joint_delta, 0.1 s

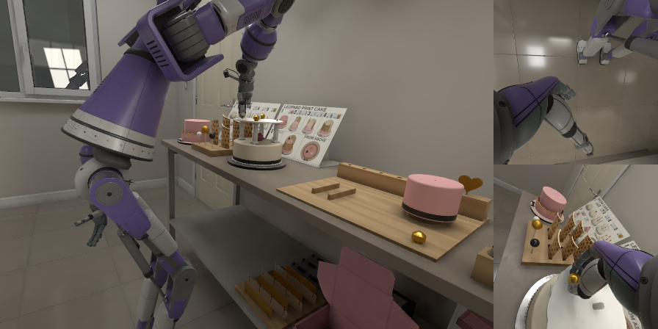R joints 147 7 -129 111 73 -24 61, 433 103 1016, 2 -4 -100, 55 83 -2, 16, tips 14 30 124, 24 62 125, 6 62 125, -10 43 56. L joints -20 19 -4 51 66 -42 -14, -192 225 534, -69 -61 -40, -40 -14 91, 96, tips 15 12 123, 21 -106 124, 4 -106 125, -13 -107 122. Torso joints 460. Base. Camera -232 -890 1079, 56 79 -24, 82 -57 6

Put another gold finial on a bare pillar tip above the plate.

R455514560517424363645485t502520493i498491497m500491496r500500500 L501500500497501500498500 B500500500
